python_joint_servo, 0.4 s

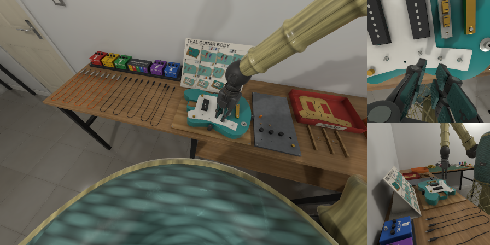R joints 147 16 22 131 -51 -32 91, 543 -130 130, 0 1 -100, -55 -83 -1, 20. Torso joints 649. Base. Head 7 55. Camera 122 9 637, 57 7 -82, 12 -99 0
arm.servo_j([2.573, 0.283, 0.389, 2.291, -0.890, -0.562, 1.589])
arm.gripper.move(0.020)
torso.move(0.649)
base.move(0.000, 0.000, 0.000)
head.move(0.119, 0.960)

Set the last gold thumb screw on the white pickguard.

arm.servo_j([2.627, 0.589, 0.278, 2.353, -1.143, -0.721, 0.946])
arm.gripper.move(0.023)
head.move(0.119, 0.959)
